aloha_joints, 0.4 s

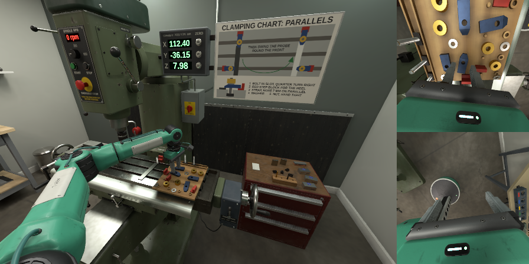R joints 162 71 -124 111 -57 115 -140, 393 -423 380, 0 0 -100, 0 -100 0, 110. L joints 75 65 -72 87 83 -93 112, 609 491 55, 1 0 -100, -100 -2 -1, 36. Torso joints 677. Base. Head 32 24. Camera 133 49 553, 77 48 -41, 53 -85 0
[1.302, 1.133, -1.255, 1.520, 1.448, -1.627, 1.959, 0.33, 2.824, 1.242, -2.163, 1.929, -1.000, 2.012, -2.441, 1.00, 0.677, 0.000, 0.000, 0.000, 0.559, 0.417]

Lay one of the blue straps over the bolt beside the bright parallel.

[1.275, 1.127, -1.263, 1.519, 1.433, -1.603, 1.944, 0.33, 2.824, 1.241, -2.163, 1.929, -1.000, 2.012, -2.441, 1.00, 0.677, 0.000, 0.000, 0.000, 0.559, 0.417]
